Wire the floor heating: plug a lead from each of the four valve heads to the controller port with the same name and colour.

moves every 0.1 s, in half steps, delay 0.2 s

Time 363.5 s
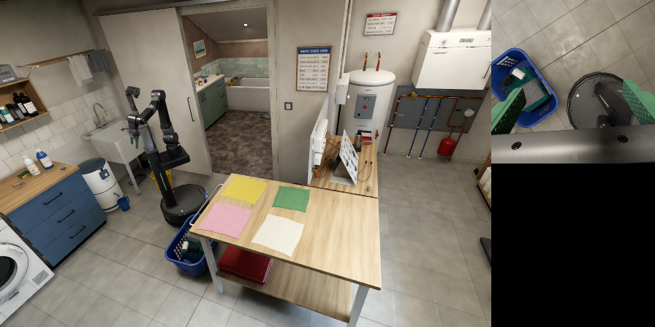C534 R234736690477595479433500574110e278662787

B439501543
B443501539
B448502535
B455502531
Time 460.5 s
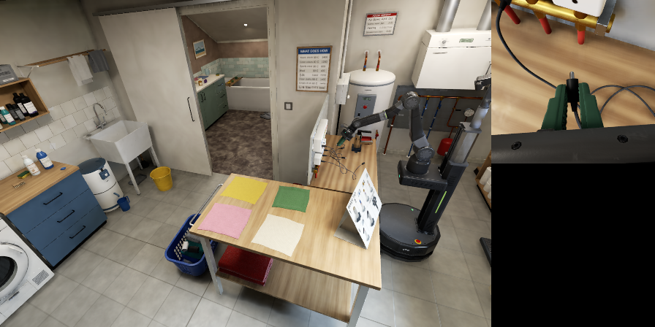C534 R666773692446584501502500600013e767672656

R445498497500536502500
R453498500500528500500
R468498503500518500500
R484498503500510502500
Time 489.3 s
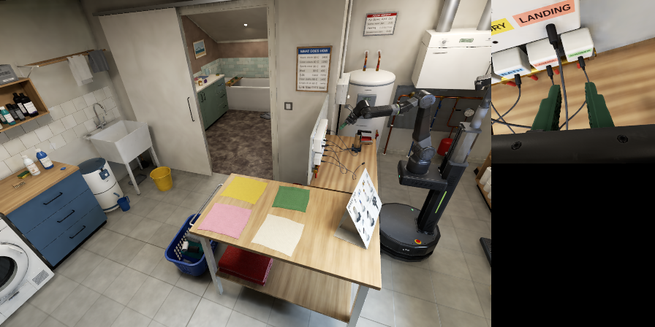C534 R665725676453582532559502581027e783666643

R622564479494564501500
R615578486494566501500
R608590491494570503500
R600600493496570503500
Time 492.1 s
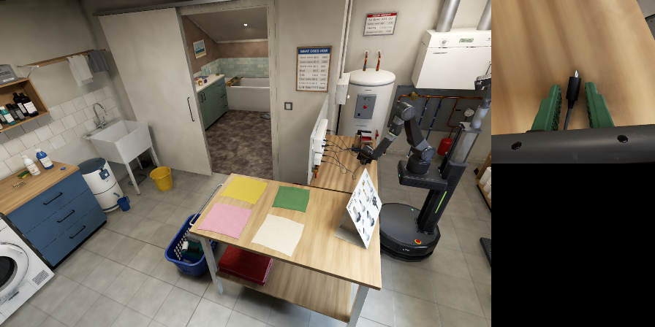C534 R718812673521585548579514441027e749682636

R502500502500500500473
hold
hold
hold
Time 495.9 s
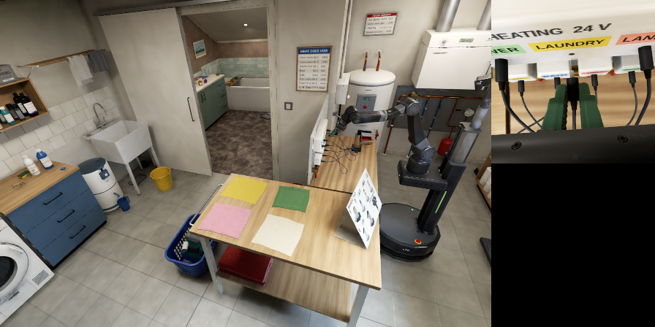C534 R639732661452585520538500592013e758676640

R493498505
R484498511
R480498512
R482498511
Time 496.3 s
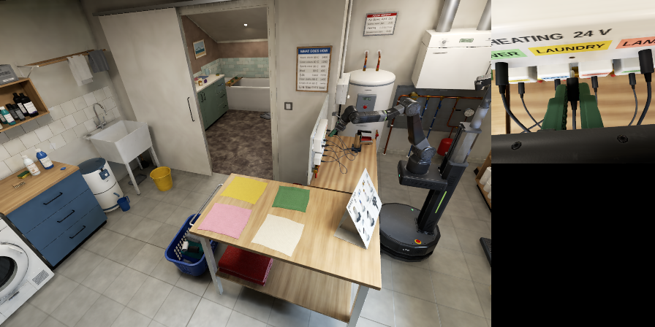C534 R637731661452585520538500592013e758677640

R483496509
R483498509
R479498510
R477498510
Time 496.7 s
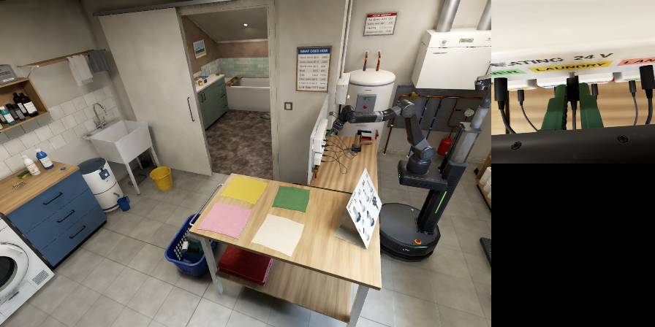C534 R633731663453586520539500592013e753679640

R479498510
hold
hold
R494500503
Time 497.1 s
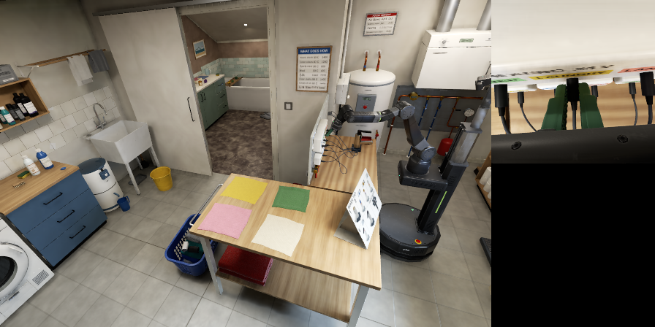C534 R632731664454587520539499592013e750682641

R502500500501500506514
R504500499
hold
hold
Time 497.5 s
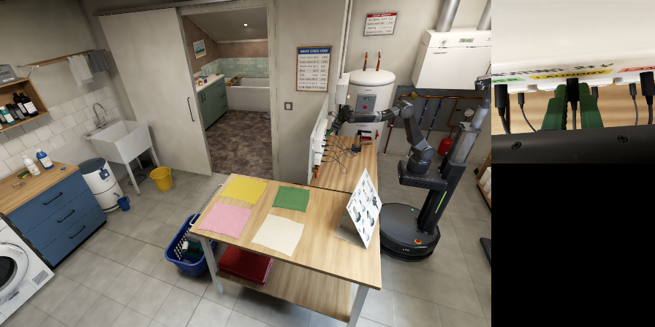C534 R632731664453586520539500592013e751681641

hold
hold
hold
hold
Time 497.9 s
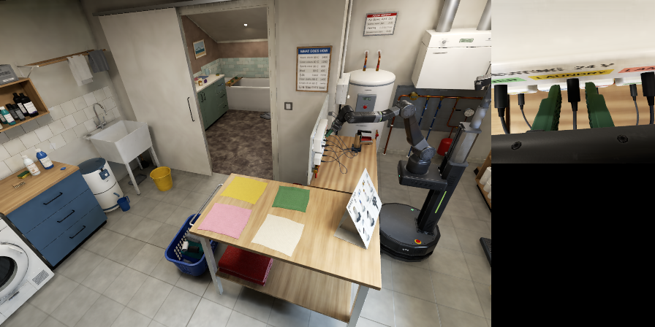C534 R632732664452585520539500592027e752680641

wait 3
R504496501
hold
hold
R502498502
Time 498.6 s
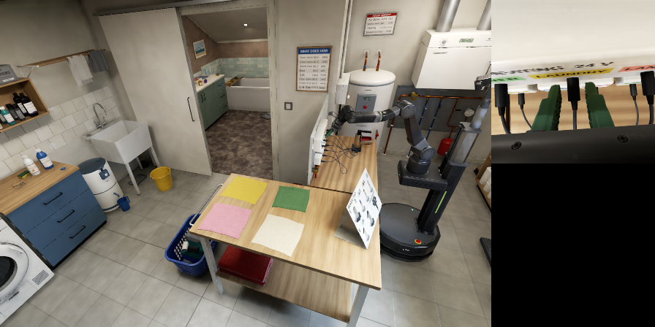C534 R632731664452585520539500592027e752680641

hold
R504496501
R511486496
R520472484498498500500
R528458452496490503500
R533452419494482503517
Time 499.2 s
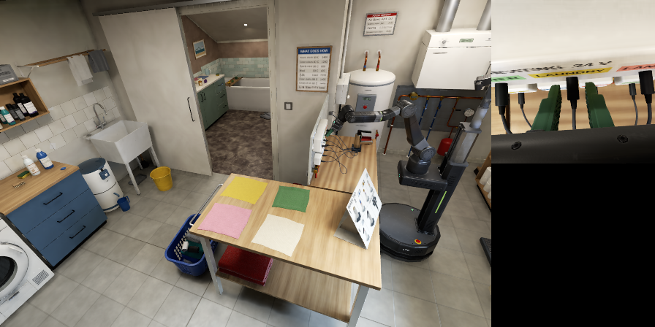C534 R633730664452585520539500592027e753679640

R529466387491472506500
R520486369489466506500
R513502362485460507500
R510508358483454507500
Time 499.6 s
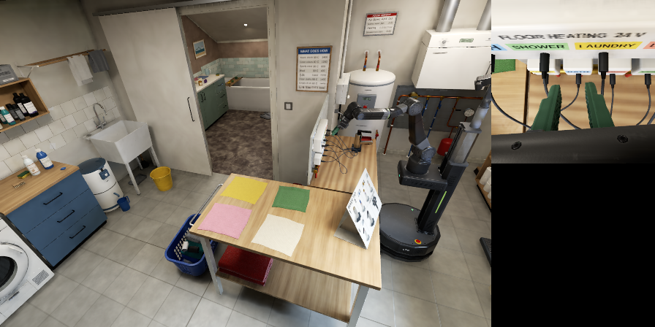C534 R639722644447584508523506597034e763674636

R508514359481452505500
R508516357478450504500
R508520357478448502500
R508520357478446500500
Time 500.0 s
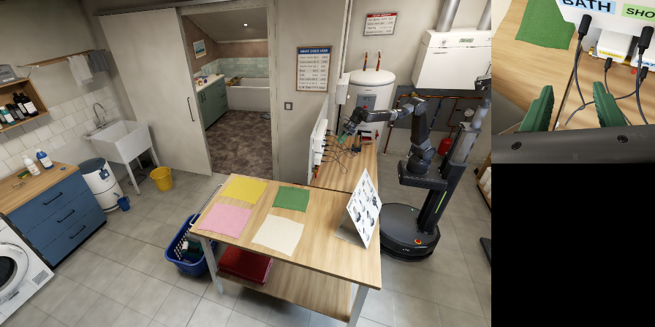C534 R640724613446581479490518598044e764674631

R510522358477448498500
R510524360479448497500
R511526362481450495500
R511528362481454493500
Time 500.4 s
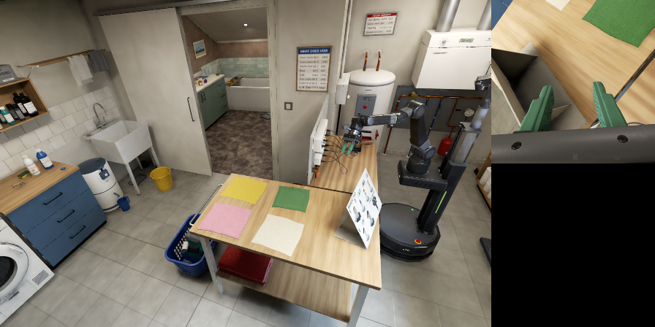C534 R641729586457577452459531586044e759677627

R511530364483460493500
R512532370486464492500
R512538384489470494500
R514546402491478495500
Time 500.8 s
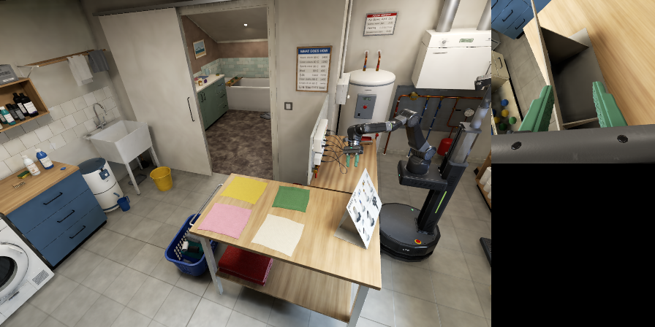C534 R643735556480571432435543563044e746688618

R513542437
R511532468
R508514488
hold
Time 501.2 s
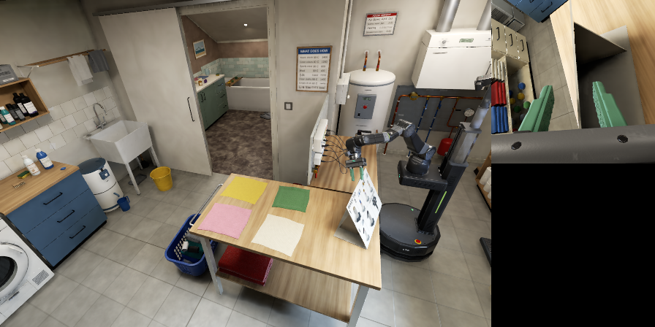C534 R645744535494567426428548550044e738699608

hold
hold
R499506494
R496514487500498500500
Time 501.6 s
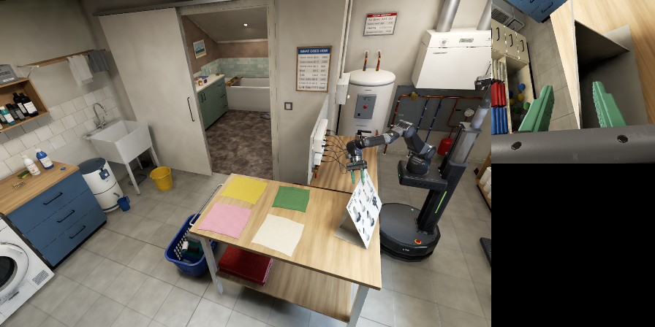C534 R645746534494567426428548550044e738700607

R494522479
R496522476
R500518478
R501514482
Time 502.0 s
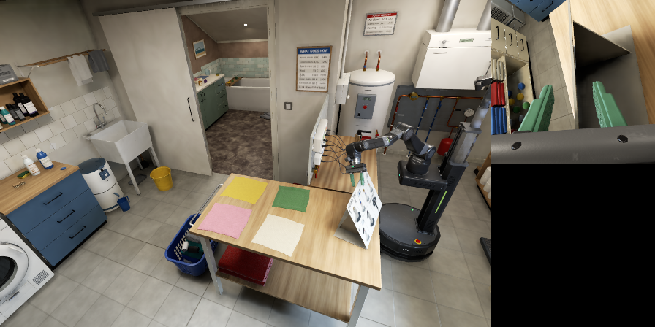C534 R644750530495567426428548549044e736703605

R502508489
hold
hold
R502496502500500500460
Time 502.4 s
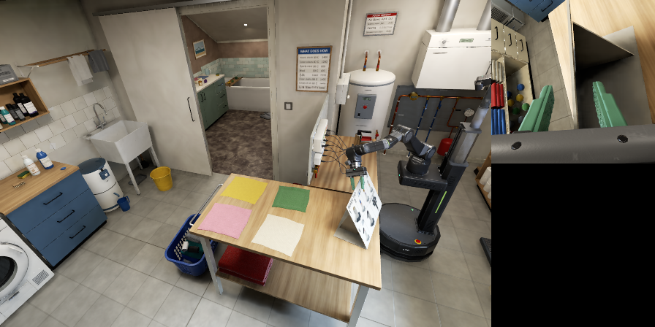C534 R643753527495567426428548549044e735706603

R502496502500500500460
R502498502500500500460
hold
R504498501500500500464
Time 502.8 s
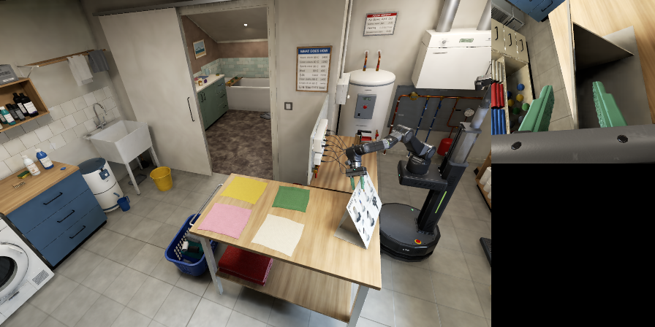C534 R643753527495567426428549549044e735706603

hold
hold
hold
hold
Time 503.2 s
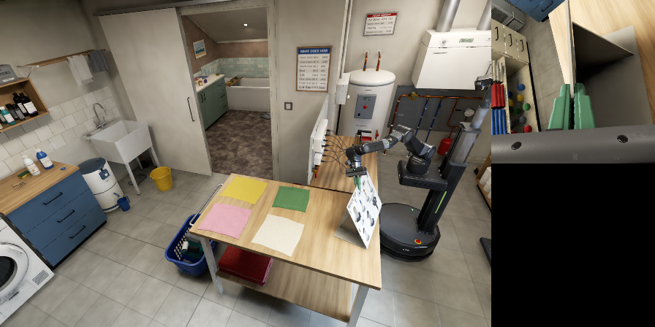C534 R644753527495567426428549549003e735706603

hold
R505488503500500502500
R507476505
R515454507
R528438509500500502500
R549422514501500506500
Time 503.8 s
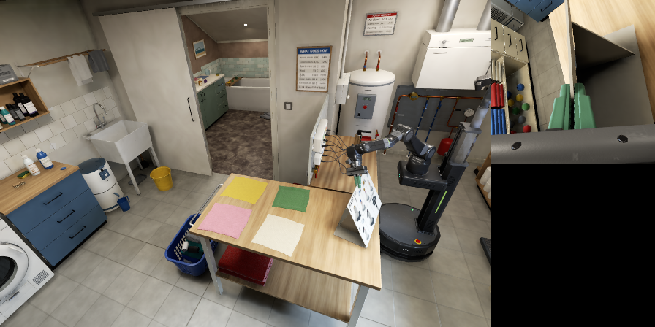C534 R644750527495568427428548550003e736705603

R567414515504500510500
R582410518506500511500
R589414523508498513500
R587434546506496511500
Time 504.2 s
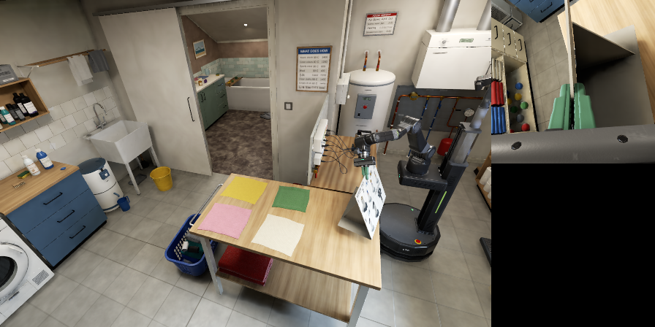C534 R655734530490569429425543551003e746693606

R582454573503496508500
R570476600503496504500
R562490611502494500500
R557498616500492498500
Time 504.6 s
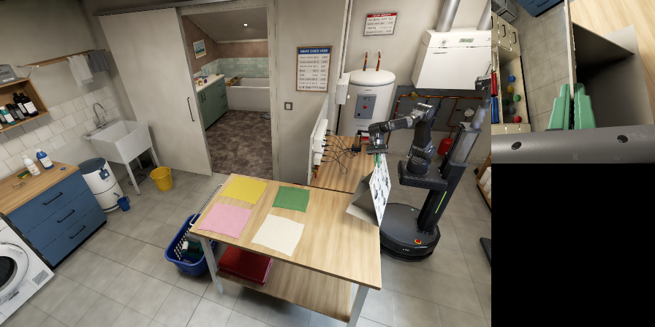C534 R674722545487572432421534551003e770673619

R555498616500492500500
R557498616500492500500
R559498616500492500500
R557498618500492500500
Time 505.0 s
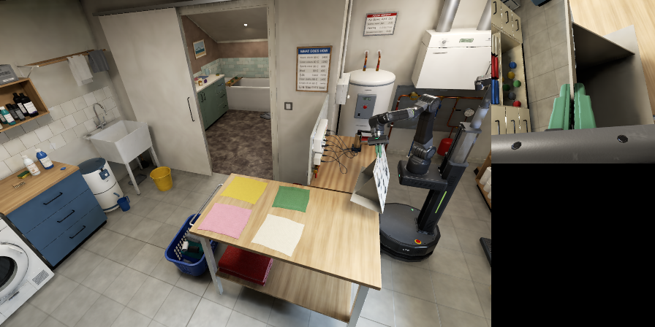C534 R687722569491572431418534546003e782666632

R557498618500492500500
R557498616500492498500
R557498616500492498500
R557498618500494500500
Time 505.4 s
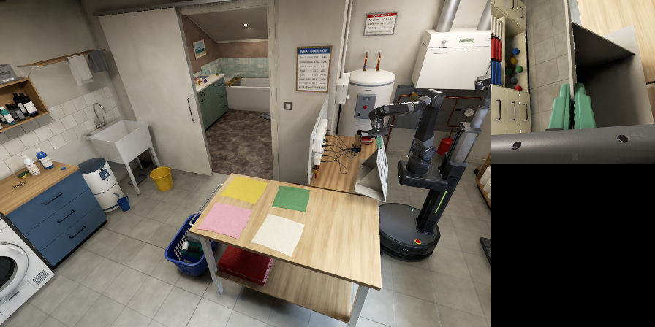C534 R699722594495572430416534542003e794663640

R557498616500494500500
R557496616500494500500
R555498616
R553498619500496500500
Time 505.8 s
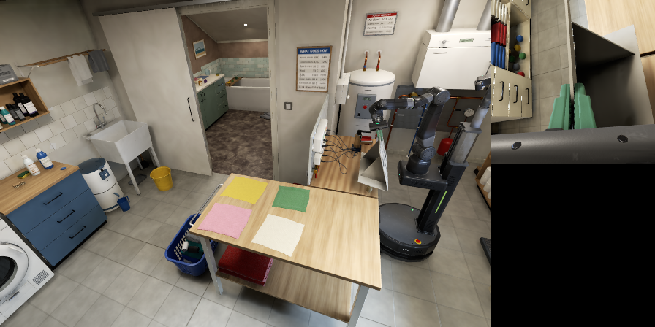C534 R710722615498572430414534538003e802662643

R551502617
R543524606
R534548590500500498500
R510570557499500494500
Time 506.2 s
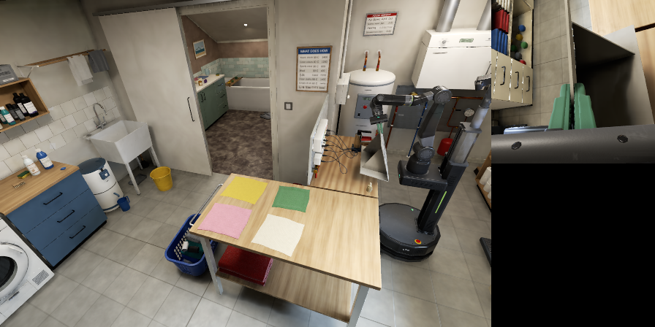C534 R721723640499572430413534536003e806662645

R481578530498500490500
R458568517496498487500
R446552517493500485500
R437534521494500487500
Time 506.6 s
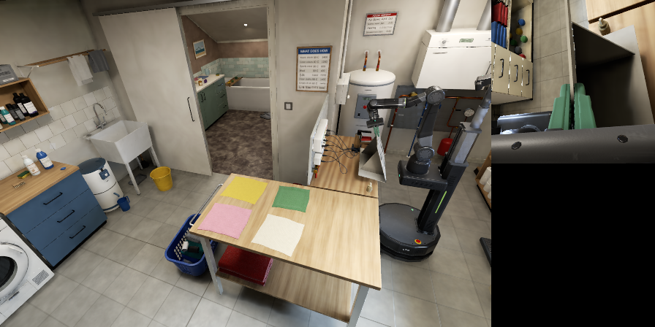C534 R720739651503570429415539535003e794663650

R432522520496500489500
R430514518497500492500
R430508516497502496500
R428502517498502498500
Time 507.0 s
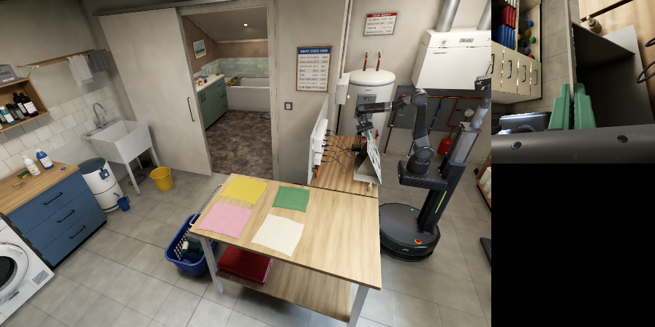C534 R707745654509568427418547533003e780667655

R427498515
R425498515
R427500515
R431506514
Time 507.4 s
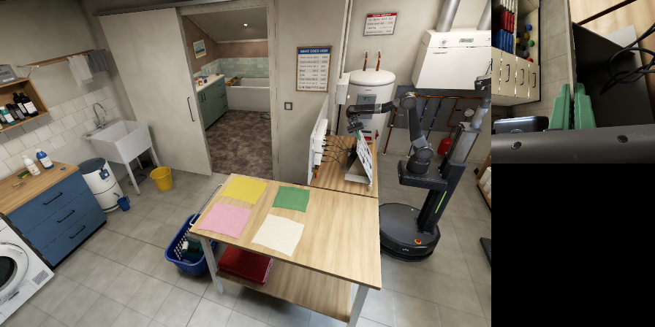C534 R691746658510567426419548533003e766674660

R439514513
R459524509
R478528504
R492522501
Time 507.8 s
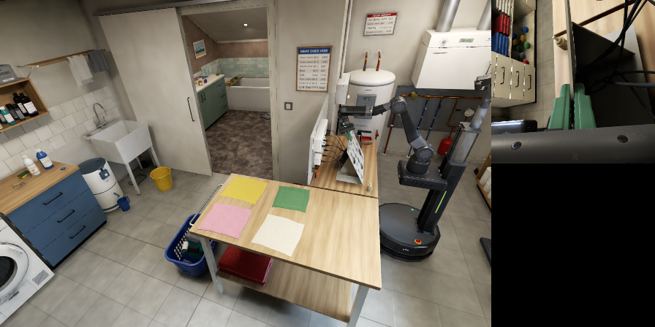C534 R676749662509567426419548533003e751683664

R498516500500500500531
hold
hold
hold
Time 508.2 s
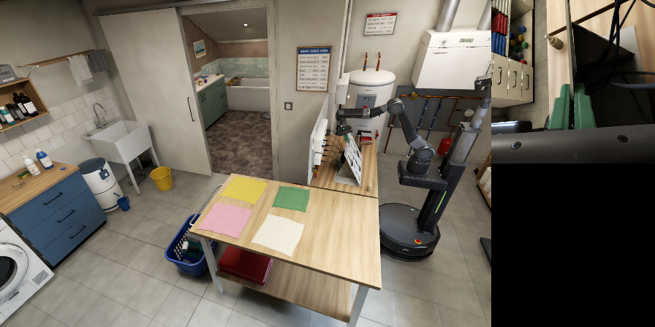C534 R674753662510567427419548534003e749684665

R502500500500500500500
hold
R502498500
hold
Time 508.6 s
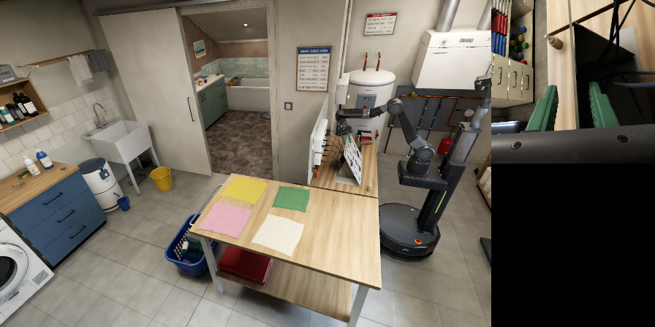C534 R674753662510567426419549534034e749685665

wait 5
R502500498
hold
hold
hold
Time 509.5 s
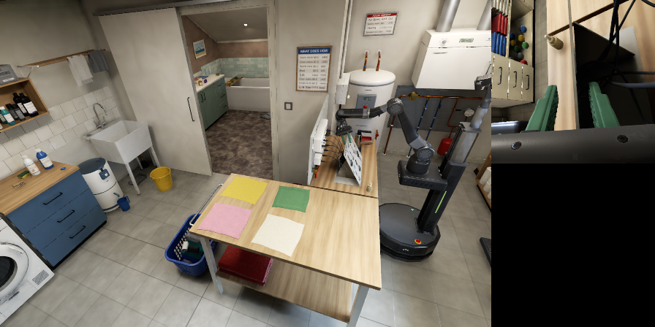C534 R674753662510567426419549534034e749685665

R501484516
R497470531
R497462539
R498466535
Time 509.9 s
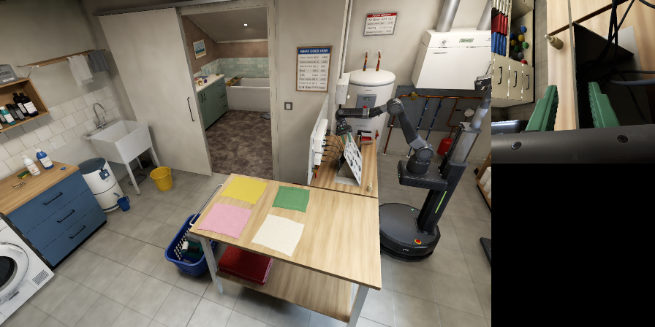C534 R674750665510567426419548534034e749685666

R500478522
hold
hold
hold
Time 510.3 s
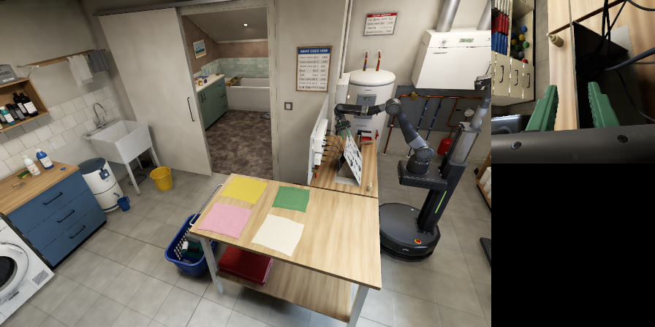C534 R673746670510567426419548534034e748686669

R496486499505504505500
R490468500510508510500
R487438498518516519500
R489414498527526526500
R505398495532536533500
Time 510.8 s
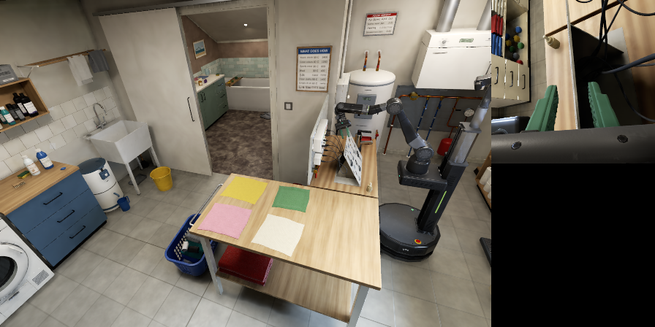C534 R672743670505570429419544537034e750684668

R524400496534542535500
R554434497531542527500
R572474496525538518500
R562500497516526509500
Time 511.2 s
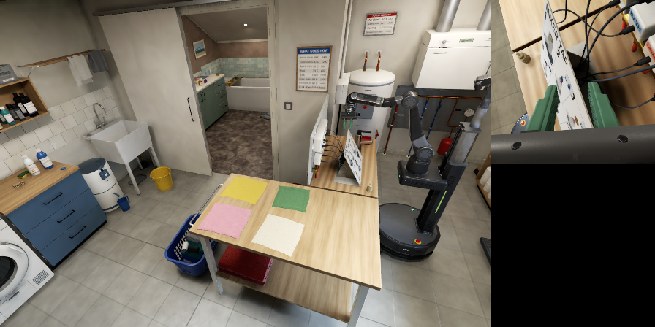C534 R674721669469582452427512567034e779667654

R542508499509514505500
R518510501
R506504499500502500500
hold
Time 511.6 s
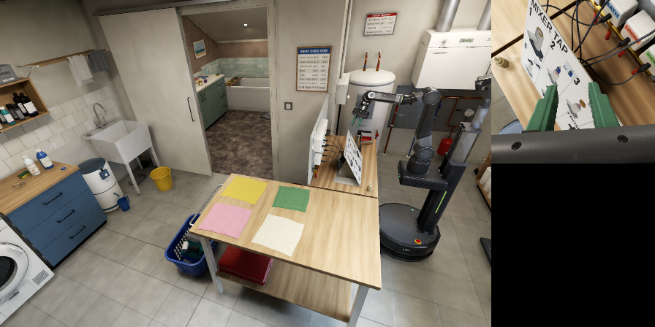C534 R685721669457584466438500579034e794663649

hold
hold
R502498500
hold
